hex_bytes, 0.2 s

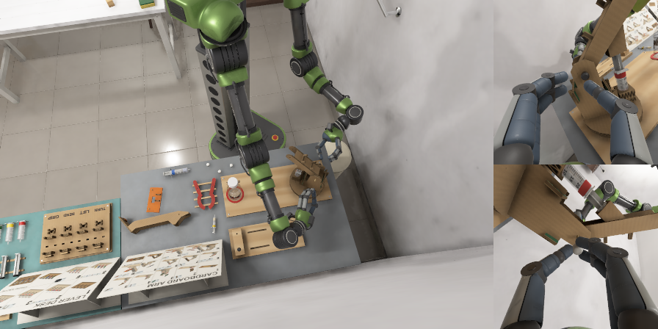R 256 1140 322, 35 0 94, -66 -71 25, 4, tips 0 -12 145, 12 8 146, -12 11 147. L 330 1128 479, -35 0 -94, -81 50 30, 24, tips 0 21 146, 12 -20 146, -12 -20 147. Base. Camera 2096, -1 93 37, 100 1 0

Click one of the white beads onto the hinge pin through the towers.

8037F9808800800800FFF8008008008008008008008008007F87F47ED800800800CF7800800800800800800800800800800800800
